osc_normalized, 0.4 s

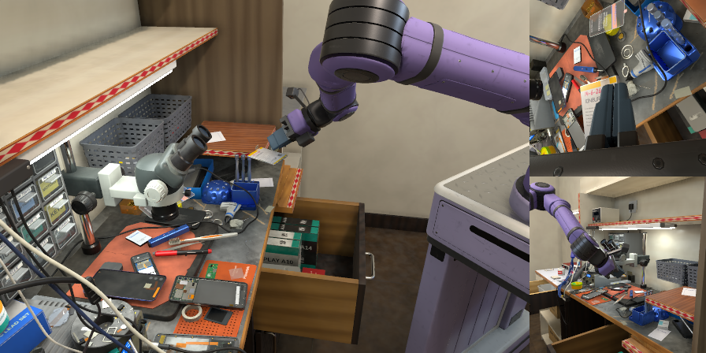R 528 -626 214, 62 -52 -58, -78 -36 -51, 0. Camera 1083 171 646, -48 -73 -48, -83 55 -1

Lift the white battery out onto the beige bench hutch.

[-0.376, -0.485, 0.007, 0.023, 0.016, -0.223, 1.00]
